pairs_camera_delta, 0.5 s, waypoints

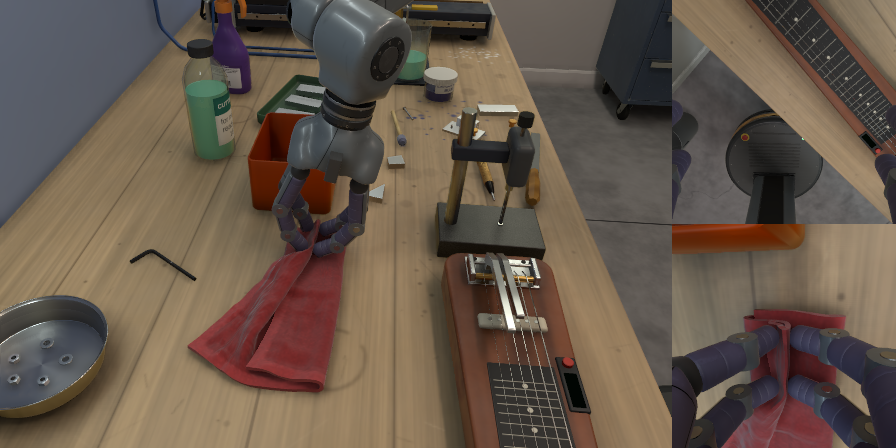R -28 12 740, -22 76 62, 97 23 6, 7, tips 22 -12 176, 22 13 175, -22 11 175, -22 -14 176. L 263 118 224, -1 79 62, -64 -48 60, 151, tips 22 88 176, 22 -88 176, -22 -88 176, -22 88 176. Camera 504, 1 -79 -62

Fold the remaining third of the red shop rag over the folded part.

R: position x=+3 y=+0 z=+0 rotation rx=+0.0 ry=+0.1 rz=-0.1 grip=+16 thumb thumb_x=+0 thumb_y=-9 thumb_z=-1 index index_x=+0 index_y=+8 index_z=+0 middle middle_x=+0 middle_y=+9 middle_z=+0 ring ring_x=+0 ring_y=-7 ring_z=+0 | L: position x=+0 y=+0 z=+0
